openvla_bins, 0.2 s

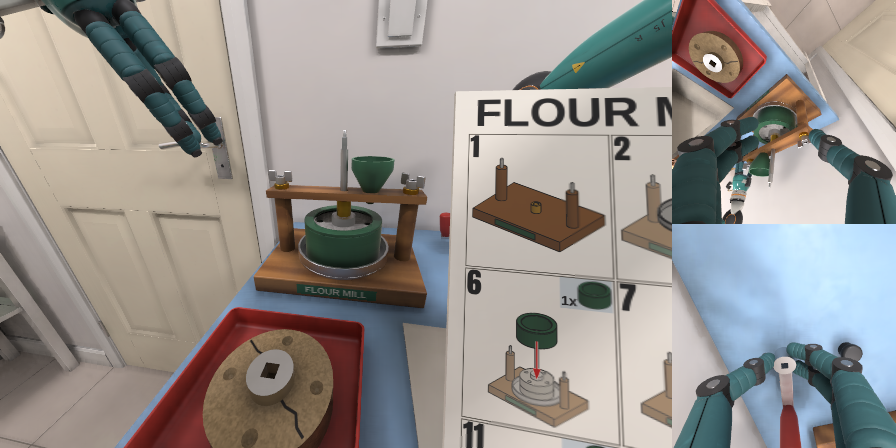R 318 17 447, 2 91 41, -38 39 -84, 13, tips 0 -17 145, 12 11 145, -12 15 147. L -154 -99 241, 35 72 60, -59 -33 74, 55, tips 0 36 146, 12 -36 147, -12 -36 146. Base. Head -14 24. Camera 1065, 0 -91 -41

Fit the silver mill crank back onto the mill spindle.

128 127 128 128 128 128 0 128 131 126 128 126 127 128 125 127 128 128 128 128 128 128 111 128 128 128 128 128 128 128 128 128 128 128 128 128 128
